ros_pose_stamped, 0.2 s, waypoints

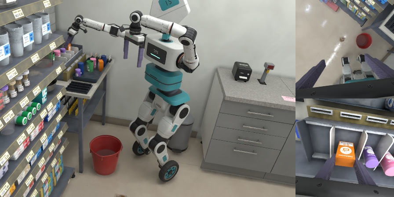R 446 -796 181, 29 -29 -91, 71 70 0, 56. L 428 106 381, 0 0 -100, 0 -100 0, 128. Base. Camera 1307 1252 952, -59 -64 -49, -78 62 12
right_pose: {position: {x: 0.4460, y: -0.7964, z: 0.1810}, orientation: {x: 0.376, y: 0.902, z: -0.079, w: 0.195}}
right_gripper: {position: 0.0555}
left_pose: {position: {x: 0.4278, y: 0.1063, z: 0.3810}, orientation: {x: 1.000, y: 0.000, z: 0.000, w: 0.001}}
left_gripper: {position: 0.1280}
base: {forward: 0.0000, left: 0.0000, turn_left: 0.000}

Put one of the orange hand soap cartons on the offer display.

right_pose: {position: {x: 0.4455, y: -0.7956, z: 0.1760}, orientation: {x: 0.376, y: 0.902, z: -0.079, w: 0.195}}
right_gripper: {position: 0.0665}
left_pose: {position: {x: 0.4276, y: 0.1064, z: 0.3810}, orientation: {x: 1.000, y: 0.000, z: 0.000, w: 0.001}}
